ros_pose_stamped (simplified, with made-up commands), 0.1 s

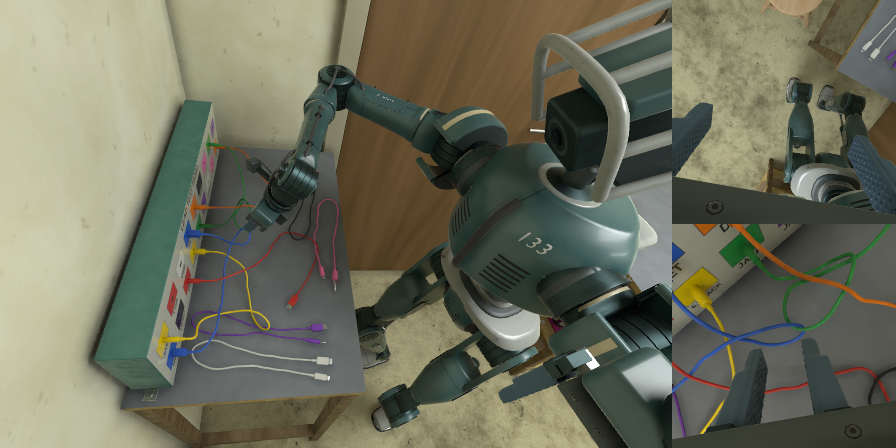R 485 -282 128, 36 -32 -87, -68 -74 -1, 30. L 340 280 445, 0 0 -100, 0 -100 0, 110. Base. Camera 560 215 740, -33 -56 -76, -93 34 15
right_pose: {position: {x: 0.4849, y: -0.2825, z: 0.1277}, orientation: {x: 0.902, y: -0.352, z: 0.235, w: 0.085}}
right_gripper: {position: 0.0296}
left_pose: {position: {x: 0.3397, y: 0.2795, z: 0.4447}, orientation: {x: 1.000, y: 0.001, z: 0.000, w: 0.001}}
left_gripper: {position: 0.1100}
base: {forward: 0.0000, left: 0.0000, turn_left: 0.000}

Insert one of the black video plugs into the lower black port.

right_pose: {position: {x: 0.4440, y: -0.3324, z: 0.1169}, orientation: {x: 0.841, y: -0.480, z: 0.218, w: 0.119}}
left_pose: {position: {x: 0.3397, y: 0.2794, z: 0.4447}, orientation: {x: 1.000, y: 0.001, z: 0.000, w: 0.000}}
base: {forward: 0.0001, left: 0.0000, turn_left: 0.000}
